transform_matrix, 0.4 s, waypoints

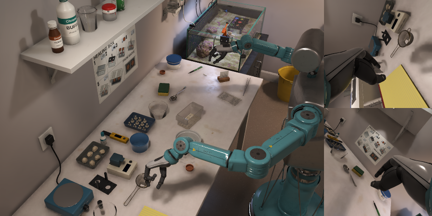R 634 -330 203, 47 17 -86, 81 29 50, 7, tips 15 31 125, 16 62 126, 6 44 74. L 614 602 148, -6 49 -87, -99 -11 0, 14, tips 15 -27 124, 15 -67 125, 6 -44 74. Base. Camera 223 1411 1288, 30 -71 -63, -92 -38 -2
right matrix: -0.337 0.814 0.473 0.634 0.942 0.291 0.169 -0.330 0.000 0.502 -0.865 0.203; gripper: 0.007; thumb: 0.015 0.031 0.125; index: 0.016 0.062 0.126; middle: 0.006 0.044 0.074
left matrix: 0.090 -0.994 -0.055 0.614 -0.863 -0.106 0.494 0.602 -0.497 0.003 -0.868 0.148; gripper: 0.014; thumb: 0.015 -0.027 0.124; index: 0.015 -0.067 0.125; middle: 0.006 -0.044 0.074
base: 0.000 0.000 0.000

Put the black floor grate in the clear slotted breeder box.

right matrix: -0.336 0.815 0.472 0.634 0.942 0.291 0.168 -0.330 -0.001 0.502 -0.865 0.204; gripper: 0.006; thumb: 0.015 0.032 0.124
left matrix: 0.089 -0.994 -0.058 0.614 -0.862 -0.106 0.495 0.602 -0.498 0.006 -0.867 0.148; thumb: 0.015 -0.026 0.124; index: 0.015 -0.068 0.125
base: 0.043 0.106 -0.156
